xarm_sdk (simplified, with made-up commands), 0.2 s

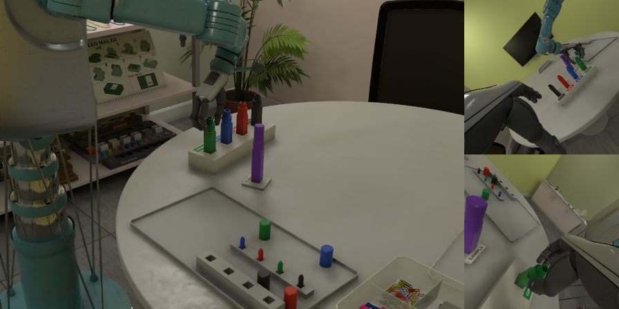R 398 -240 126, 0 -1 -100, -98 -20 0, 35, tips 15 22 124, 21 72 125, 4 72 126. L 592 103 234, 4 -26 -97, -17 95 -26, 96, tips 15 12 123, 21 -106 124, 4 -106 125. Base. Camera -444 -1375 747, 56 69 -45, 78 -62 2
right.set_servo_cartesian([397.5, -240.4, 125.6, 179.8, -0.4, -78.4])
right.set_gripper_position(311)
right.move_thumb(14.8, 21.8, 124.3)
right.move_index(21.2, 72.1, 125.3)
right.move_middle(3.7, 71.8, 125.5)
left.set_servo_cartesian([591.7, 102.7, 233.6, -164.9, -0.2, -170.2])
left.set_gripper_position(850)
left.move_thumb(15.2, 12.0, 123.1)
left.move_index(21.2, -105.7, 124.2)
left.move_middle(4.1, -106.2, 125.3)
base.move(0.0, 0.0, 0.0)

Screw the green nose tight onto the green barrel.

right.set_servo_cartesian([397.8, -240.7, 125.5, 179.7, -0.2, -78.6])
right.set_gripper_position(317)
right.move_thumb(15.0, 21.7, 124.4)
right.move_index(21.2, 72.2, 125.3)
right.move_middle(3.7, 71.9, 125.5)
left.set_servo_cartesian([591.7, 102.8, 233.9, -164.9, -0.2, -170.2])
base.move(0.2, 0.1, 0.0)
